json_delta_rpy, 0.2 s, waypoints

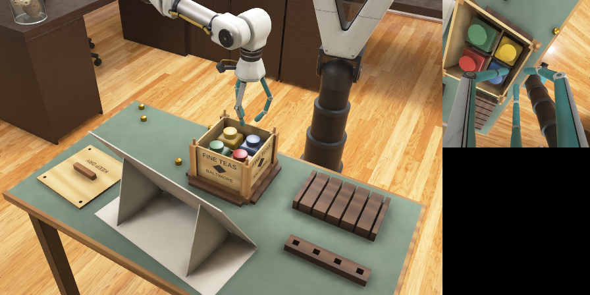R 282 -208 955, -1 -1 -100, -99 12 1, 41, tips 0 -27 200, 23 14 200, -23 13 199. Base. Camera 1285 149 1691, -71 -32 -62, -41 91 0

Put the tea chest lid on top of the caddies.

{"arm": {"position": {"x": 27.0, "y": -42.9, "z": 25.1}, "rotation": {"roll": 0.1, "pitch": 0.1, "yaw": -0.6}, "grip": 0.24, "thumb": {"thumb_x": 0.0, "thumb_y": 0.1, "thumb_z": 0.1}, "index": {"index_x": 0.1, "index_y": 0.2, "index_z": -0.1}, "middle": {"middle_x": -0.4, "middle_y": 0.1, "middle_z": -0.1}}, "base": {"forward": 0.0, "left": -0.1, "turn_left": 0.0}}
